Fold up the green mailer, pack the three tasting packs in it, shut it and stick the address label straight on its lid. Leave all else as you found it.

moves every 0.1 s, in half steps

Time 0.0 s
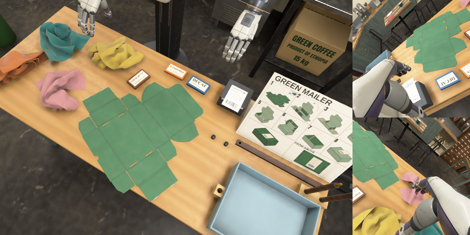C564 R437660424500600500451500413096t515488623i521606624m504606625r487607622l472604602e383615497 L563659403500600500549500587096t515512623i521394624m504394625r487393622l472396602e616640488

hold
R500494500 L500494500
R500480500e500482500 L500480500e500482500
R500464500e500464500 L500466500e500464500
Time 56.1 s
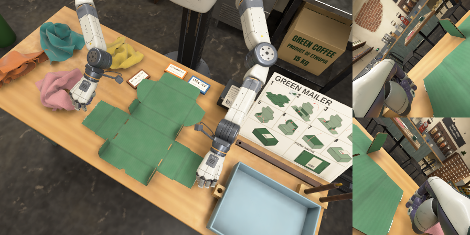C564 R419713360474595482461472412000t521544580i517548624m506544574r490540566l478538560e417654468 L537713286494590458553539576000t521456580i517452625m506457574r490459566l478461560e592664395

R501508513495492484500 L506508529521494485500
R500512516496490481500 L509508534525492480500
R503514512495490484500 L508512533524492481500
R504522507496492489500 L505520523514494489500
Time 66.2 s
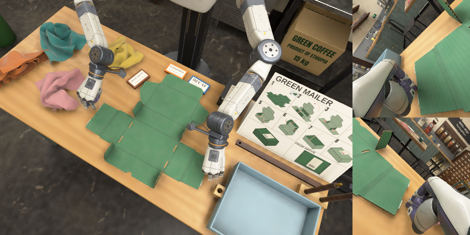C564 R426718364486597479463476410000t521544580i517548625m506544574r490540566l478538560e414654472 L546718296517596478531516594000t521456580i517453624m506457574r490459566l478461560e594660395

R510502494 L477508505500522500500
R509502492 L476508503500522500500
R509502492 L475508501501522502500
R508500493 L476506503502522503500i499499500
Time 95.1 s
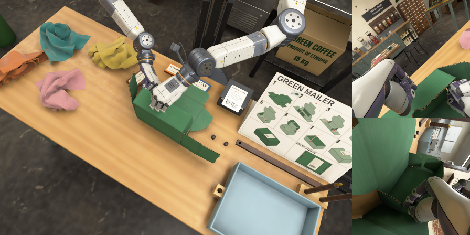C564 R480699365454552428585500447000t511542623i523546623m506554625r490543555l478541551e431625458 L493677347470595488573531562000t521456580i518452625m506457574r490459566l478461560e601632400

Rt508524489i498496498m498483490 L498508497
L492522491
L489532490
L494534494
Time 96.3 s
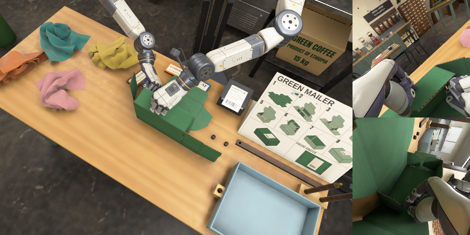C564 R480699366454552428585501447000t511542623i523546623m505554625r490543556l478541551e431625458 L493682347468594487572533561000t521456580i517452624m506457574r490459566l478461560e599635402

Rt501504499i500499500m500497499 L496536505i500499500
R500504507t500498500i500501500m500501500 L497538507
R513486529t500497500i500504500m499503500
R526468547t501494500i501509500m499506499r500500501l500500501 Li499498501
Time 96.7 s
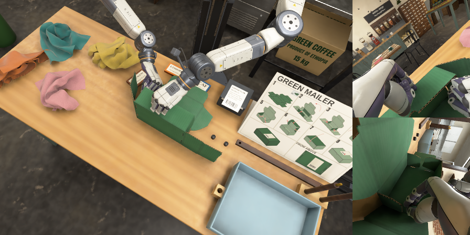C564 R482698369455553428585501447000t511539623i523548624m505556626r490543556l478541551e431624459 L493682347468594487572533561000t521456580i517453624m506457574r490459566l478461560e600635402

R533458555t503486500i501518500m500514499r500500503l500500503 Li499496501
R530464550t503489501i501516501m501510500r500497505l500499503 Li499497501
R517482527t503493501i500511502r500498506l501498505 Li500499500
Rr500499503l501499503 Li499497501
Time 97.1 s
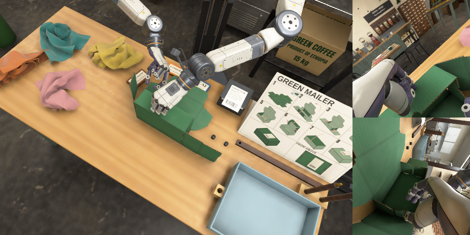C564 R488690379455553428585500447025t514527624i524566625m506567625r490541561l478540555e429622464 L493682347469594487572533561000t521456580i517450625m506457574r490459566l478461560e600635402

Rr500500502l500500503 L494534501
R494504494500500500500r500500502l500500502
Li500501499
Rr500500502l501500501 Li501505498
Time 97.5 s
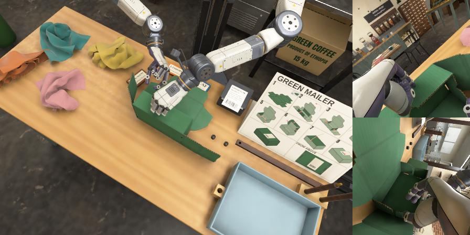C564 R488691379455553428585500447026t514527624i524567626m506567625r490541564l478540558e429622464 L493682347468594486572533561000t521456580i516443627m506457574r490459566l478461560e600635402

Rr500500502l501500501 Li501509498
Li502511497
Rt501499500i500502500 Li502512497
R498504497t500491502i500512502m500506502r500500503l500499501
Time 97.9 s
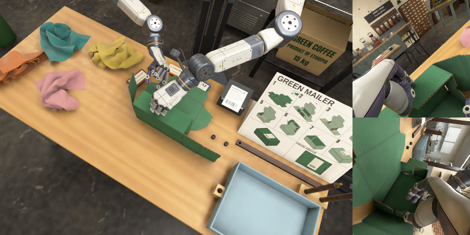C564 R488691379455553428585500447026t515526624i524567626m506567625r490541565l479540559e429622464 L493682347468594486572533561000t521456580i516445626m506457574r490459566l478461560e600635402

Rt500477502i499522502m500519503r499502527l501497514 L498532504i502510496
Rt500468499i498531499m499528502r497527552l499509538 Li502512495
Rt501471497i497527497m498530499r496553551l495541547 Li502510496
Rr498562527l492567527 Li501504498
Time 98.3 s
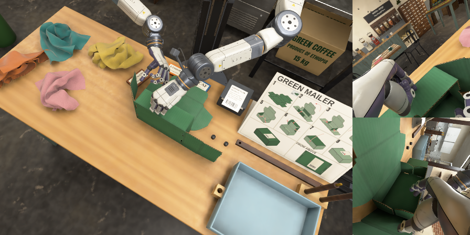C564 R488691379455553428585500447078t515500626i523595627m506590628r488552608l479540588e429622464 L492682347468594487572533561000t521456580i518454623m506457574r490459566l478461560e599635402

Rt500492498m499511498l492554504 Li501505498
Rr501519498l498525494 Li501506497
Rm500502499r501506498l500508497 Li501506498
Li501507497
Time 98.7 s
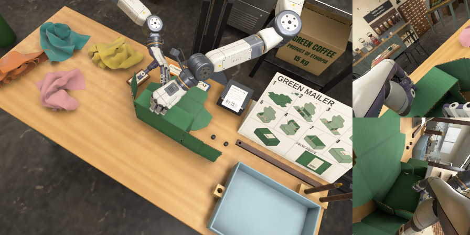C564 R488691379455553428585500447096t515488623i521604625m504606626r487605622l471602603e429622464 L492682347468594487572533561000t521456580i518454623m506457574r490459566l478461560e599635402

Re501510506 Li501508496
Re499516514 Li502510495
Re499518517
Rl500502499e500518516
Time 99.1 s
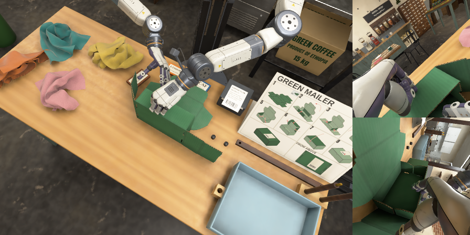C564 R488691379455553428585500447096t515488623i521604625m504606625r488607621l472603603e429624467 L492682347468594487572533561000t521456580i519459621m506457574r490459566l478461560e599635402

Re500518516
Re501516513
Re502520515 Li501506497
hold
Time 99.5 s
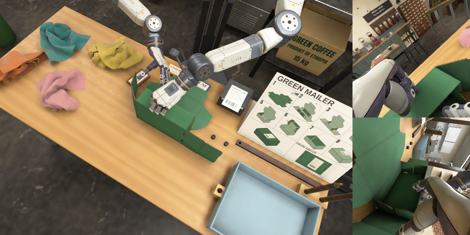C564 R488691379455553428585500447096t515488623i521604625m504606625r488607621l472604602e429628470 L492682347469594487572532561000t521456580i519459621m506457574r490459566l478461560e599635402

Re502518515
Re503522517
Re504524519
Re503520517
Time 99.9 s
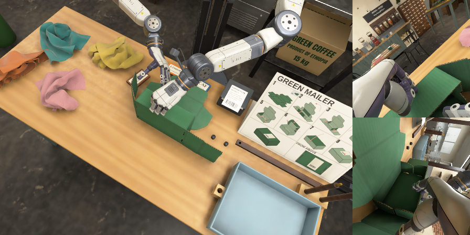C564 R488691379455553428585500447096t515488623i521604625m504606625r488607621l472604602e430632473 L492682347469594487572532561000t521456580i519460621m506457574r490459566l478461560e599635402

Re504522519
Re507526519
Re508528521
hold
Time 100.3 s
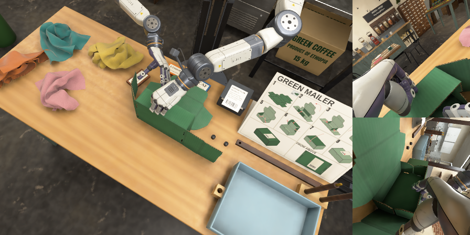C564 R488691379455553428585500447096t515488623i521604625m504606625r488607621l472604602e431637477 L492682347469594487572532561000t521456580i519460621m506457574r490459566l478461560e599635402

Re502510508
Li500505498
hold
Li500504498
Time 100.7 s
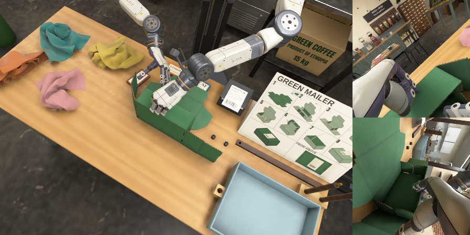C564 R488691379455553428585500447096t515488623i521604625m504606625r488607621l472604602e431638478 L493682347469594487572532561000t521456580i520461621m506457574r490459566l478461560e599635402

Li500504498
R493484504503492501500t500511502i500488501m500488500r500487500l500491505 L499534505
R489448516507478500500 L504534502i501505497
R472428527507468500500t500514501i500488500m500488500r500488500l501491504 L505532504i501505497
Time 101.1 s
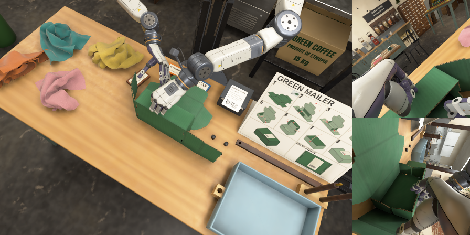C564 R487686380459554426588501453084t515496625i521594626m504597625r488596621l472598606e428630479 L492682347469594487572532561000t521456580i518459622m506457574r490459566l478461560e599635402

R448432529507464500500t500510499i500491499m500488500r500488500l501491503 L506532506i501504498
R440454525509470499500t500509499i500492499m500489500r500494500l501492502 Li499501499
R451480516507482500500t500504500i500496500m500495500r500495500l500493501
R466496506504490500500t500502500i500498500r500497500 Li499502499
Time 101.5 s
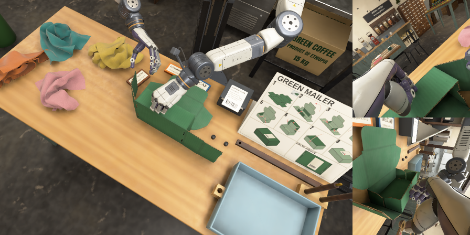C564 R478675386475557422596503472063t515507624i521585625m504585625r488587621l473587609e427600485 L493682348469594487572532561000t521456580i518457622m506457574r490459566l478461560e600635402

R475502501503494501500t500509500i500495500m500498500 L503532501
R477500500503494501500t500502500i500498500m500499500
R478502502502494499500t500509500i500495500m500496500 Li500506497
R476500503502494499500t500498500i500502500m500499500
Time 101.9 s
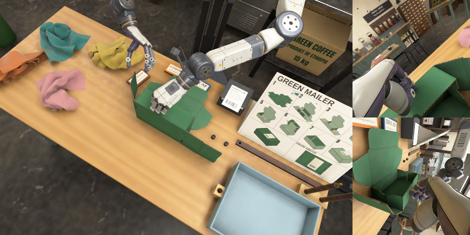C564 R474675387479558422597504476055t515512624i521581625m504584625r488584621l473586609e427600490 L493682348468594487572533561000t521456580i517454624m506457574r490459566l478461560e601635402

R475500501503496501500 L504530502
R477500500503496501500
R479502501502494499500 Li501507497
R479500501502494499500e500522528
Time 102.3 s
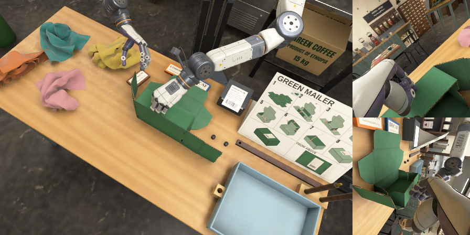C564 R470674388482559422598504480057t515511624i521583625m504583625r488584621l473586609e427604495 L493682348468594487572533561000t521456580i518455623m506457574r490459566l478461560e601635402

R467502504503490501500e502520527 L504532502i501508496
R433510505504480500500e502522527 L505530504
R406520508505470497500
R398534501506464494500
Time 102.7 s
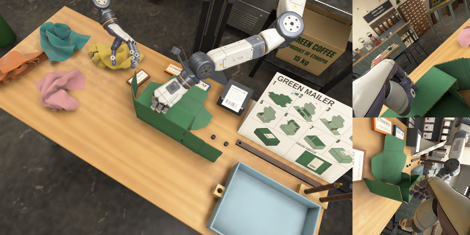C564 R458676390493562422600504494058t515511624i521583625m504583625r488584621l473586609e428609500 L493682349468594487572533561000t521456580i518455623m506457574r490459566l478461560e601636401

R413552492507464496500
R442572477505464497500 Li502509496
R474588464505464497500 Li502509496
R508592455505470497500
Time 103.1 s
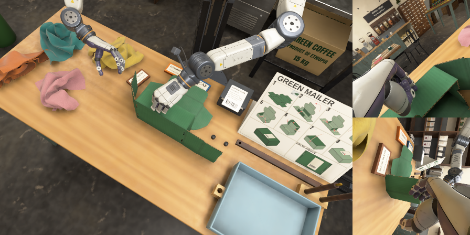C564 R446689388516564425598500521058t515511624i521583625m504583625r488584621l473586609e426613483 L494682348469594487572533561000t521456580i520456623m506457574r490459566l478461560e602636401

R525582457505476497500 Li502512494
R519550474 Li499508496
Li501508496
hold
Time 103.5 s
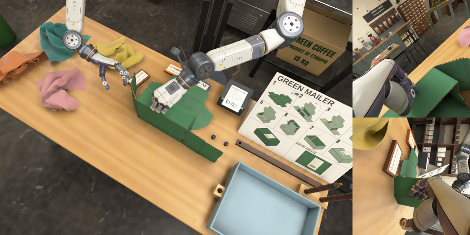C564 R450700382525565428595498531058t515511624i521583625m504583625r488584621l473586609e428617469 L493682349469594487572532561000t521456580i519461621m506457574r490459566l478461560e601636401

Li501505497
Li501505498
R498504497 Li501504498
R498502497
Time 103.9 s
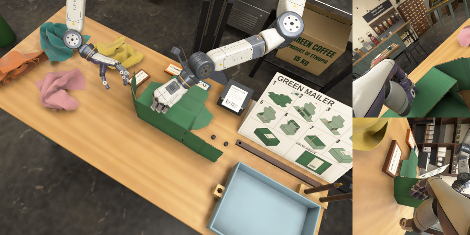C564 R450700382524565428595499531058t515511624i521583625m504583625r488584621l473586609e428617469 L493682349469594487572532561000t521456580i519460622m506457574r490459566l478461560e601636401

Li502508496
Li501507496
Li501506497
Li500505497
